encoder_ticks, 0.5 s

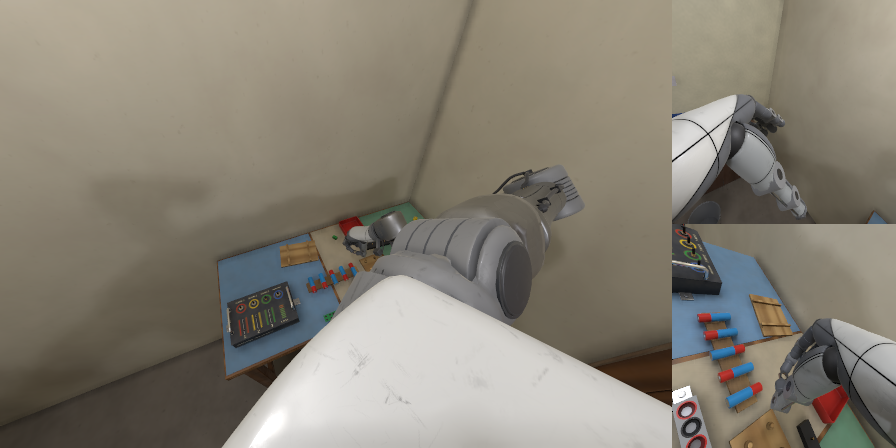R joints -41 72 -17 113 -1 -17 66, 301 -530 112, 0 0 -100, 100 2 0, 2, tips 18 38 122, 19 63 124, 7 49 68, -11 47 60. L joints -21 79 95 122 -75 98 -105, 279 417 757, 50 -55 -67, -80 -60 -11, 104, tips 9 10 133, 25 -112 135, 7 -113 135, -11 -113 131. Torso joints 906. Base. Head -58 47. Camera 93 -66 822, 36 -57 -74, -84 -54 0
1584,2864,1852,3328,2037,1855,2796,2,18,38,122,19,63,124,7,49,68,-11,47,60,1811,2945,3125,3432,1197,3162,849,104,9,10,133,25,-112,135,7,-113,135,-11,-113,131,906,0,0,2048,1394,2588

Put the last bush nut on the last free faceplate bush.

1795,2857,1668,3414,2044,1689,2790,0,18,45,120,20,56,121,7,48,68,-11,47,60,1811,2944,3124,3433,1197,3161,849,104,9,10,133,25,-112,135,7,-113,135,-11,-113,131,907,0,0,2048,1394,2588
